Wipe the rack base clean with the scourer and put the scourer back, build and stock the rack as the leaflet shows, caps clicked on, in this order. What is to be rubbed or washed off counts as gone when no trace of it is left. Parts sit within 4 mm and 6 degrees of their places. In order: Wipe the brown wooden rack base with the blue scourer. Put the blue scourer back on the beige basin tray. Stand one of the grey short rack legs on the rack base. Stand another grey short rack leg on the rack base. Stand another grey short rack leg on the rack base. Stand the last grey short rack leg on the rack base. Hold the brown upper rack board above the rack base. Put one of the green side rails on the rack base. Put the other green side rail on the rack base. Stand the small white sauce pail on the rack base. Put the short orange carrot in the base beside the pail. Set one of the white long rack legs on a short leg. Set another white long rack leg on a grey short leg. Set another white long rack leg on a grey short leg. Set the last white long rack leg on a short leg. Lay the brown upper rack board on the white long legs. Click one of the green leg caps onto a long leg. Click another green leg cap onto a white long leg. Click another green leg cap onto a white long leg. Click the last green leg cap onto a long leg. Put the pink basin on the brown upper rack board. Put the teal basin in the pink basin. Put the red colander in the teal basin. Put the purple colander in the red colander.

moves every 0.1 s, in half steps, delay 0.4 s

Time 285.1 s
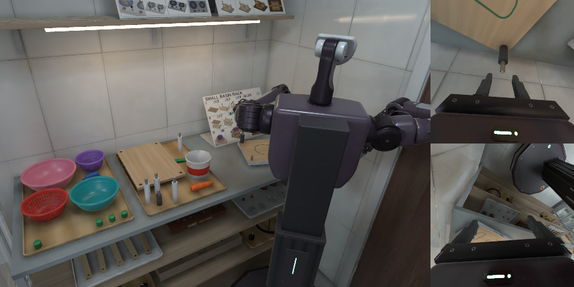C528 R661665531462591517459500409110e716586452 L627672635545582536438500579044e537624564

R499494496
R499490496e500494502 Le504494499
R499484496e501486504 Le502488500
R499478496e501480504 L496500499e503486497
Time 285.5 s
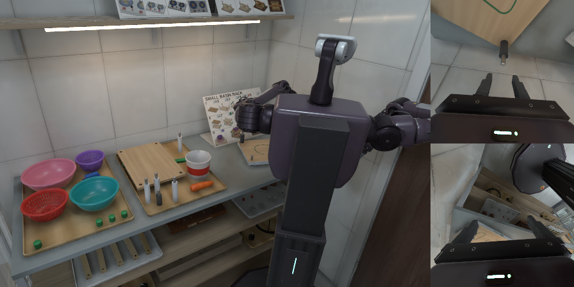C528 R661665532462591517459500409110e716586452 L627670635545582536438500579044e537623564

R499474494e501474504 Le503486495
R499470494e501470504 L497500497e503482495
R499466496e501468504 Le505480495
R499462496e501464504 Le505478495
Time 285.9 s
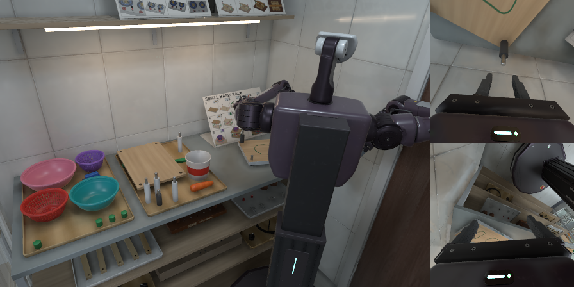C528 R661662532462591517459500409110e716584451 L627670635545582536439500579044e537622564

R499460494e500460502 Le505476495
R499458494e500458502 Le507474494
R497458497e501458504 Le509472494
R497456497e501458504 Le509472494
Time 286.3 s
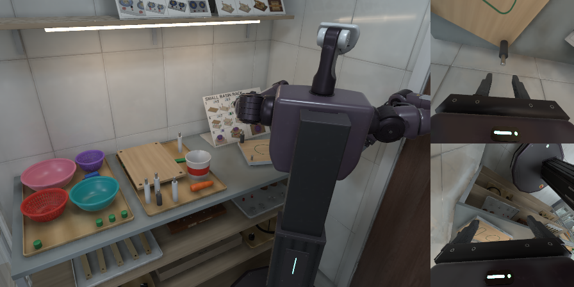C528 R661655532462591517459500409110e716577452 L627670635545582535438500579044e537618563

R499456496e500458502 Le509472494
R499458496e500458502 Le511472494
R499462496e501460504 Le511472495
R499464494e500464502 Le511474495
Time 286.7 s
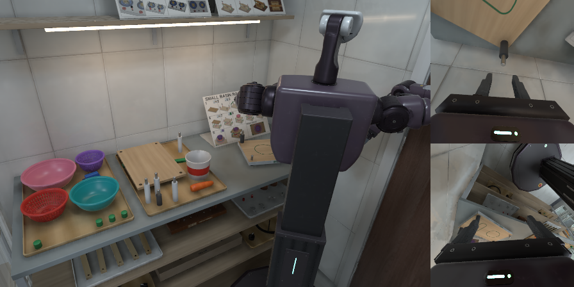C528 R660646532462591517459500409110e716567452 L627670635545582535439500579044e537612562

R499468494e500468502 Le513476495
R499472496e501474504 Le513480495
R499476496e501478504 L498496498e512484497
R497480497e500484502 Le510486498
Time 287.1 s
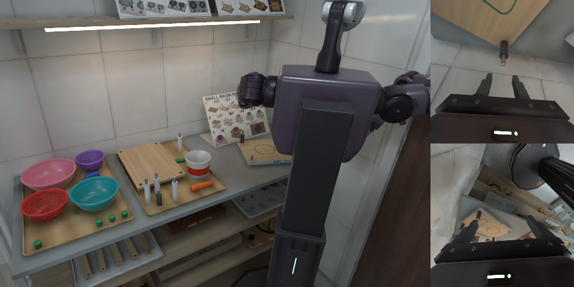C528 R661637532462591517459500409110e716559451 L627670635545582536439500579044e539606560

R497486495e500488502
L497496497
hold
hold
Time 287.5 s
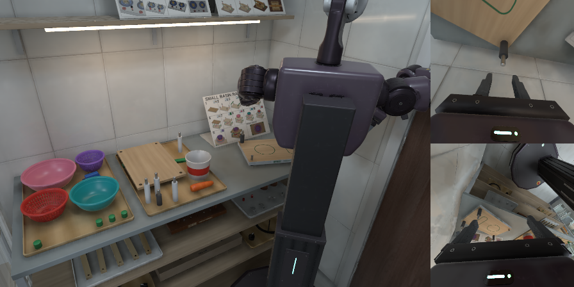C528 R661632532462591517459500409110e716554452 L627670635545582535439500579044e540603560

hold
L472496477500504502500
L447496456501510506500
L425496441499514506500
L417494432500516508500
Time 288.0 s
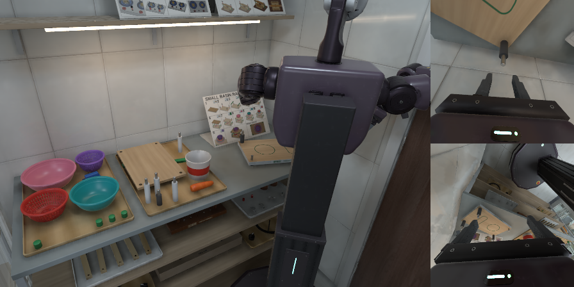C528 R660632531462591517459500409110e716553451 L627670635545582536438500579044e540602560

L413496429500516508500
R501498496 L415496431500516508500
L415496431498518509500
L415498429498518509500e420482473
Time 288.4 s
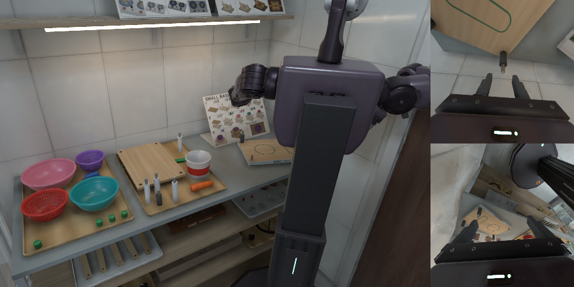C528 R660632532462591517459500409110e716553451 L615669625544584532445497583044e521605557

L415498429500518508500e421476468
L414496427500518508500
L415494429498518509500
L413498429498516511500
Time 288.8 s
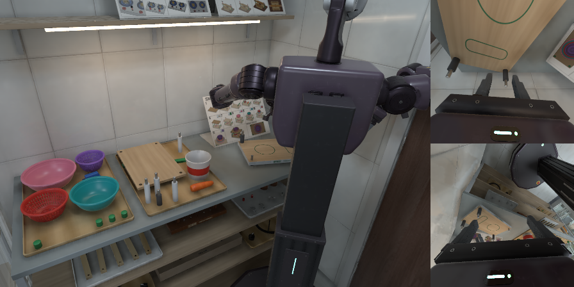C528 R661632532461591517459500409110e716553451 L597668610542586527456494590044e501603550

L415498429500516508500
L415496429500518508500
L415496431498518509500
L415496431498516509500
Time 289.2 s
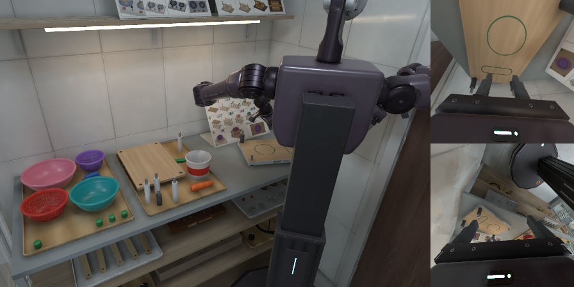C528 R660632531462591517459500409110e716553451 L578668595539589521469491595044e485597540

L415496431500516508500
L415496429500518508500
L415496429500518508500
L415496431500516510500
